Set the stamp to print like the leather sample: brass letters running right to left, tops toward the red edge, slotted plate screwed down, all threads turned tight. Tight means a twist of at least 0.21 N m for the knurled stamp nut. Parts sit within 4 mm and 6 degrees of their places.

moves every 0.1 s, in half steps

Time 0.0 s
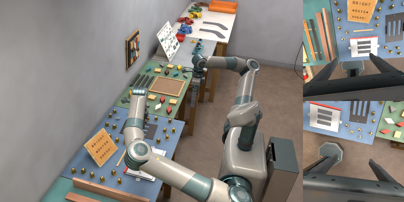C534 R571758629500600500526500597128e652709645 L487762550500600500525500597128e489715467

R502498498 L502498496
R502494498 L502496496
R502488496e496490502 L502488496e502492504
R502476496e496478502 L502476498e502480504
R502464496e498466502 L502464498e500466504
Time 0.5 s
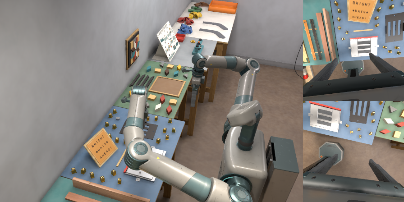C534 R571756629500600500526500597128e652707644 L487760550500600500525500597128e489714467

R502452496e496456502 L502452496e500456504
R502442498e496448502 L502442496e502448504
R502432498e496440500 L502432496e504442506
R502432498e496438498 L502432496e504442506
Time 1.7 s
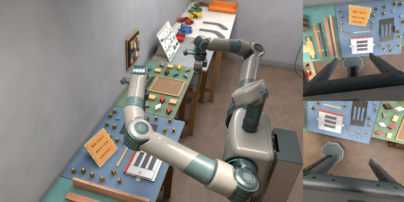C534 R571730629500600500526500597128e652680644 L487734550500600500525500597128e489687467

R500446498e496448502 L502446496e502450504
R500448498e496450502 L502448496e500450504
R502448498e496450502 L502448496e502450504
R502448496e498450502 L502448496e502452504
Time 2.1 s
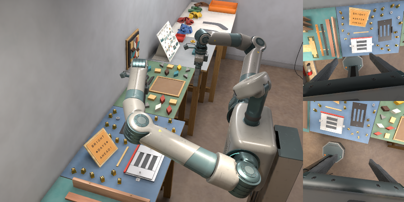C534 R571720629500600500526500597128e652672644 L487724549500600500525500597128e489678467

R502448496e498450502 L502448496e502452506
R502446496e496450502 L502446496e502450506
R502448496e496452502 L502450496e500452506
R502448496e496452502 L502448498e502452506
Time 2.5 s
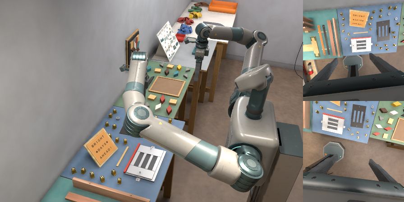C534 R571711629500600500526500597128e652663644 L487715549500600500525500597128e489669467

R502450496e496452502 L502450498e500454506
R502450496e498452504 L502450498e500452504
R502456496e498454506 L502456496e498454502
R502466496e498464506 L502466496e498464502
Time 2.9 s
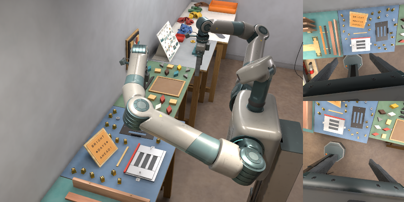C534 R571703629500600500526500597128e652655644 L487707550500600500525500597128e489661467

R502478496 L502478496
hold
hold
hold
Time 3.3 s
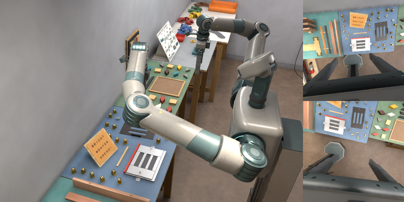C534 R571701629500600500526500597128e652652645 L487705550500600500525500597128e489658467

hold
hold
B500498503
B502492512
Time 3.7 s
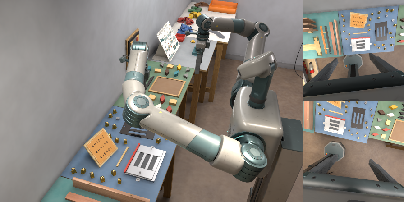C534 R570700629500600500525500597128e652652645 L487705549500600500525500597128e489658467

B505482527
B508471542
B510462555
B512456564
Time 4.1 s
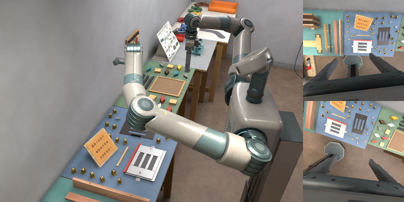C534 R552700634500600500512500599128e634652659 L480705544500600500512500599128e492658464

B514452571
B515450574
B515450575
B514452571
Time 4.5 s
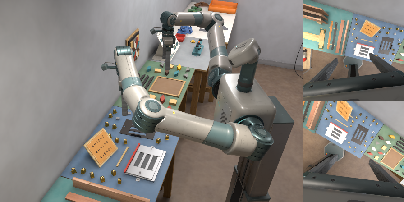C534 R520700639500600500490500600128e596651680 L469705536500600500490500600128e499658459

B513457564
R504496496 B511464554
B508472542
B505481528
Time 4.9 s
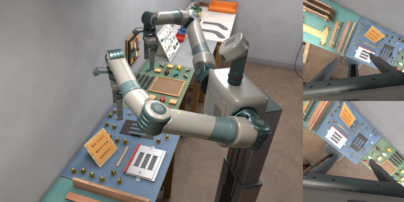C534 R498701638501600500476500597128e564651690 L463705528501600500476500597128e504658456

B502492513
hold
hold
hold
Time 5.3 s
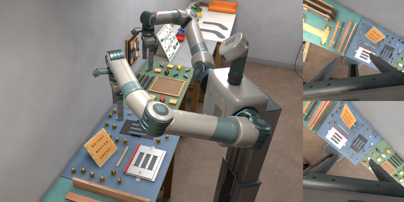C534 R497700636500600500475500597128e560651690 L464704526500600500475500597128e505658455

hold
hold
L500500502
hold
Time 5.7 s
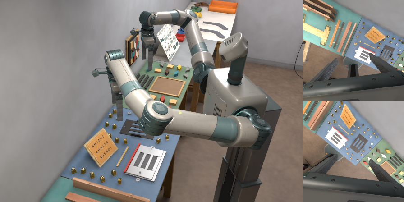C534 R496701637500600500475500597128e560652691 L463705527500600500475500597128e505658456

hold
hold
hold
hold
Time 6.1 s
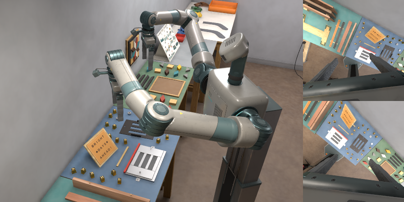C534 R497700637500600500475500597128e560652691 L463704527500600500475500597128e505658455

hold
R500498504500502500460
R494498508500506502460
R479498523500516504460
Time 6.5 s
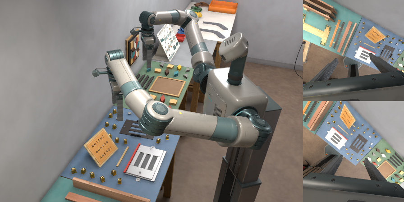C534 R496700638500600500477500597088e560652691 L463705527500600500475500597128e505658456

R459504541499526508460
R438522568499540510460e495528510
R420546587499550512487e493536512
R412574597501554514500e491538511
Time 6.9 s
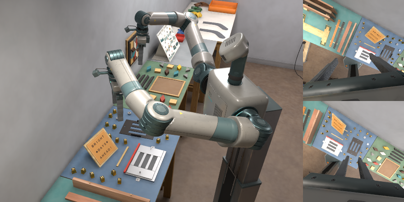C534 R486704647495600499496500600036e560656692 L463705527500600500475500597128e505658456

R412596597503554514500e487536509
R418612591505550514500
R425622583505548512500
R433632576505544512500
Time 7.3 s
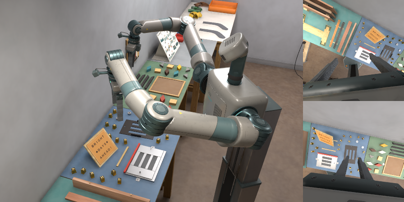C534 R470724665488599503529500596036e558662694 L463705527500600500475500597128e505658455

R437638570505540510500
R442644566505538510500
R446646563505536510500 L504498498
R450650559505534508500
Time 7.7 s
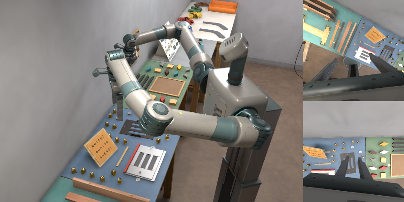C534 R459749676485598509550500587036e552670694 L463705527500600500475500597128e505658455

R452650555505530508500
R455652553505530508500
R457654551507528508500
R459656549508528506500
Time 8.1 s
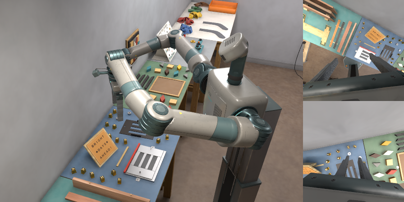C534 R451775686483598514564500577036e544684694 L463705527500600500475500597128e505658455

R461658546506526506500
R463658544506526506500
R463656544506524506500
R467654540506524504500
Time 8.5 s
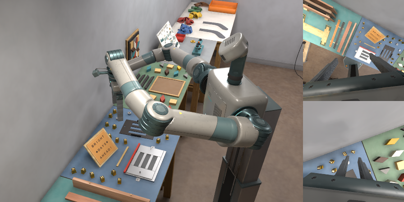C534 R443802694483597519575500566036e536705691 L463705527500600500475500597128e505658455

R470646538506522504500
R474624530506518504500
R481598523506514504500
R489562513
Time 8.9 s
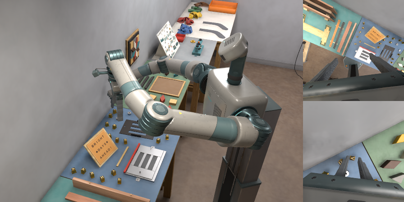C534 R439822699484596522581500558036e529724683 L463705527500600500475500597128e505658455

R496534506504506502500
R500512502
hold
R502498500
hold
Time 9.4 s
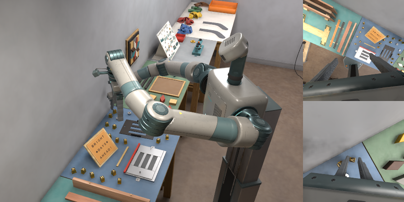C534 R438827700484596524583499556036e528728680 L463705527500600500475500597128e505658455

hold
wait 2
R504494496
R506492496
hold
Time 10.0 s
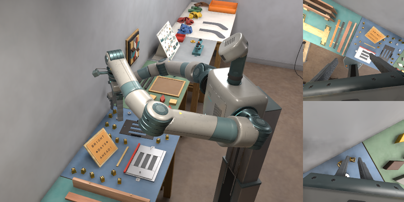C534 R438827700484596524583500556036e528727681 L463705527500600500475500597128e505658455

hold
hold
R500512498
R498528498
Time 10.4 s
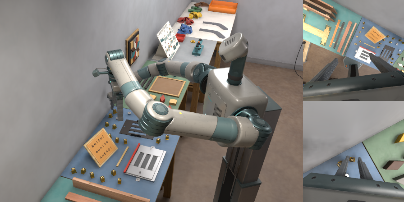C534 R438827700484596524583500556036e528727681 L463705527500600500475500597128e505658455

R498540496
R500540496
R502526498
R502510498500500502464
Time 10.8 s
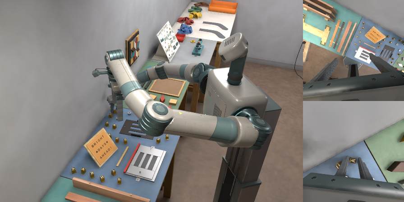C534 R438834699484596524583499556036e526732678 L463705527500600500475500597128e505658455

hold
hold
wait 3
R504492498
R504476498
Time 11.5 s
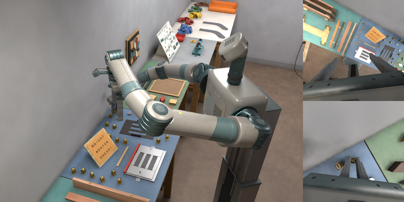C534 R438834699483596524583500556019e526732678 L463705527500600500475500597128e505658455

R504454498
R504438494
R509432487500502500500
R522442467500506500500
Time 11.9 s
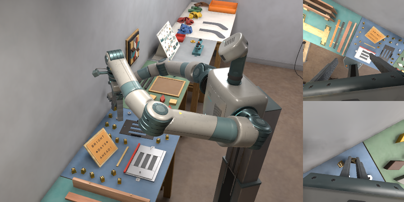C534 R438826699483596524583500556019e528727681 L463705527500600500475500597128e505658455

R536454446500512500500
R553470417500518498500
R567480392500524498500
R580488375498528498500
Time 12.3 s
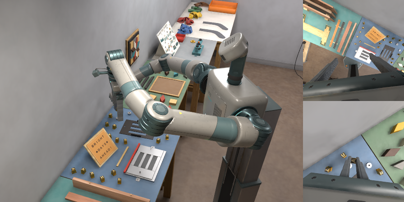C534 R446820687486595526588500548019e532721685 L463705527500600500475500597128e505658455

R587490363498530500500
R589492361498530500500
R589494359500532500500
R589496359500532498500
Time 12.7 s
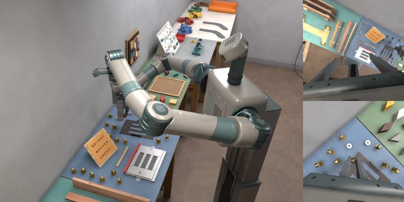C534 R458819667490596528594500534019e534721686 L463705527500600500475500597128e505658455

R589496357500532498500
R589498357498532500500
R589498357498532500500
R589500359500532500500
